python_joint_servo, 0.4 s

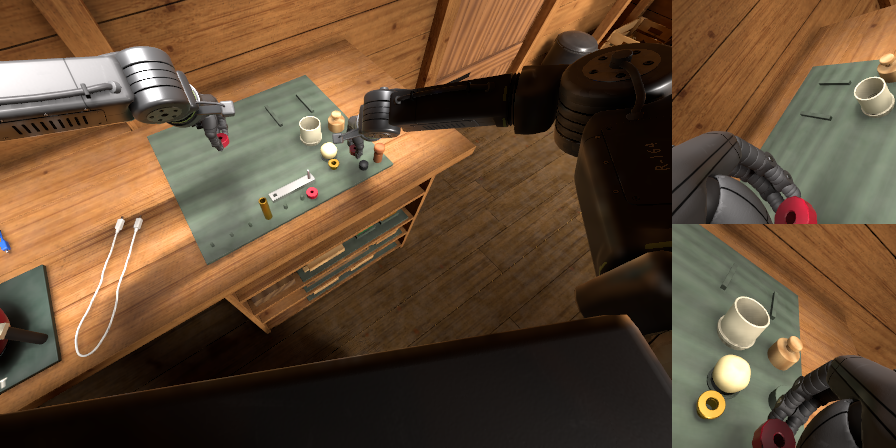R joints 89 32 -116 87 49 -47 77, 616 -132 925, 0 0 -100, 100 6 0, 22, tips 12 21 104, 19 56 106, 5 56 104, -9 36 47, -19 35 43. L joints 103 42 -113 106 59 -58 75, 573 149 1039, -1 -1 -100, -100 3 1, 23, tips 13 -20 104, 20 -56 106, 5 -56 105, -9 -36 47, -18 -35 43. Torso joints 791. Base. Camera 121 -10 1444, 49 -7 -87, -15 -99 0
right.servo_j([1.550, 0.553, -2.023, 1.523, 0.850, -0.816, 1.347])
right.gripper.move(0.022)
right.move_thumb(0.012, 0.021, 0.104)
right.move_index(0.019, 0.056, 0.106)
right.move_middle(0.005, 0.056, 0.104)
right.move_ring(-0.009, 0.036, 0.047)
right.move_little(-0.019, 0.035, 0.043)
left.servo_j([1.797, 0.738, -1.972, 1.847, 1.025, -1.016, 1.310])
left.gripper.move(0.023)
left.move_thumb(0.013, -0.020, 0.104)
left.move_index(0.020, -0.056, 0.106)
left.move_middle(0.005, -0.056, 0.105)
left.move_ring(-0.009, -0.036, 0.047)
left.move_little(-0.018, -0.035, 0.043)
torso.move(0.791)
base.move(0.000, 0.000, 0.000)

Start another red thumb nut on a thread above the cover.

right.servo_j([1.553, 0.550, -2.022, 1.536, 0.842, -0.831, 1.360])
right.gripper.move(0.008)
right.move_thumb(0.013, 0.031, 0.102)
right.move_index(0.019, 0.049, 0.104)
right.move_middle(0.005, 0.053, 0.103)
right.move_ring(-0.009, 0.036, 0.048)
right.move_little(-0.018, 0.035, 0.043)
left.servo_j([1.800, 0.756, -1.973, 1.860, 1.022, -1.013, 1.307])
left.gripper.move(0.008)
left.move_thumb(0.014, -0.029, 0.102)
left.move_index(0.019, -0.051, 0.104)
left.move_middle(0.005, -0.052, 0.104)
left.move_ring(-0.009, -0.035, 0.047)
base.move(-0.021, 0.038, 0.085)
